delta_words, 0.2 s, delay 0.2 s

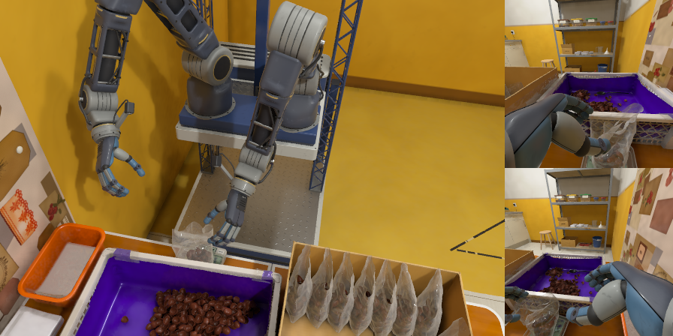R -263 673 646, 68 67 -30, -40 1 -91, 50, tips 13 8 104, 17 70 105, 3 71 105, -11 71 102. L -82 783 593, -70 68 -21, -29 0 96, 48, tips 13 -9 105, 18 -70 105, 3 -70 105, -11 -70 102. Camera 964, 2 69 72, 100 -2 0

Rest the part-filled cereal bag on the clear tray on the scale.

R close 1t500500500i500500500m500500500r500500500 L right 47 up 32 near 2 cw 9 close 1t500500500i500500500m500500500r500500500
